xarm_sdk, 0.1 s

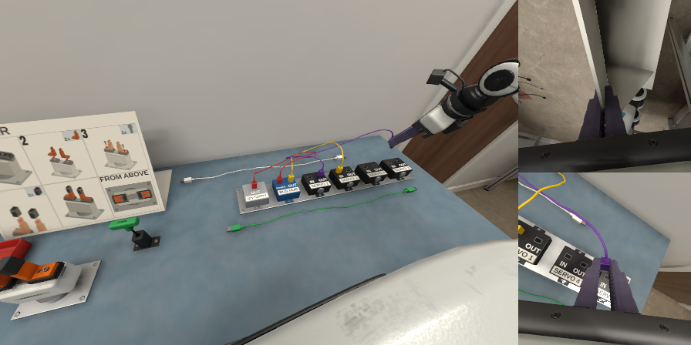R 431 -607 1003, 47 -11 -88, 22 -95 24, 15. L 18 616 809, -21 -49 -85, 96 5 -27, 3. Base. Head -20 46. Camera 146 -27 1333, 65 -24 -72, -34 -94 0
right.set_servo_cartesian([431.4, -606.9, 1003.0, 164.7, -24.8, 19.5])
right.set_gripper_position(99)
left.set_servo_cartesian([17.9, 616.3, 808.7, -162.3, 27.4, 101.1])
left.set_gripper_position(18)
base.move(0.0, 0.0, 0.0)
head.move(-20.1, 45.9)

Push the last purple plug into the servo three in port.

right.set_servo_cartesian([427.2, -618.7, 990.5, 168.0, -31.9, 12.4])
right.set_gripper_position(0)
left.set_servo_cartesian([18.0, 616.2, 809.6, -162.3, 27.4, 101.1])
left.set_gripper_position(3)
head.move(-20.0, 45.8)
